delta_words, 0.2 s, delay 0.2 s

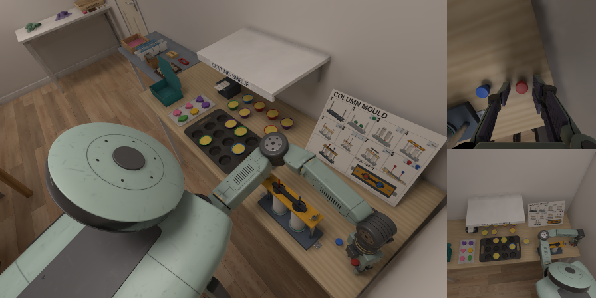R 276 915 270, 0 100 0, 26 0 -96, 42. Base. Camera 1764, -13 73 67, 98 18 0

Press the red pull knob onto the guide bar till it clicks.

R left 1 down 6 tipaway 0 B500500500
